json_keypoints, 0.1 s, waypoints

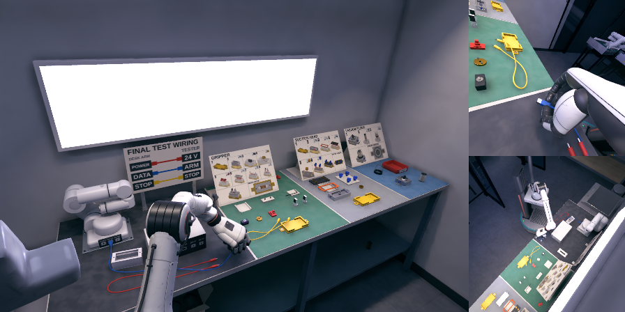R 326 -612 21, 8 -20 -98, -92 -39 0, 0, tips 25 51 153, 26 81 156, 9 61 103, -14 57 92, -30 56 83. Base. Camera -276 101 921, 60 -68 -42, -75 -67 2
{"arm": {"points": [315.5, -587.4, 138.6, 334.8, -607.6, 21.5, 316.4, -615.4, 21.5], "thumb": [24.5, 50.7, 153.4], "index": [26.1, 81.0, 155.7], "middle": [9.2, 61.4, 103.4], "ring": [-13.8, 57.3, 91.9], "little": [-29.9, 55.6, 82.9]}, "base": [0.0, 0.0, 0.000]}

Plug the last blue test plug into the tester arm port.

{"arm": {"points": [315.3, -588.8, 153.4, 334.1, -608.1, 36.0, 315.7, -615.9, 36.1], "thumb": [26.2, 65.7, 146.4], "index": [28.6, 66.9, 147.8], "middle": [9.2, 61.5, 96.3], "ring": [-13.7, 57.3, 86.4], "little": [-28.8, 56.9, 77.4]}, "base": [0.1, -0.1, 0.000]}
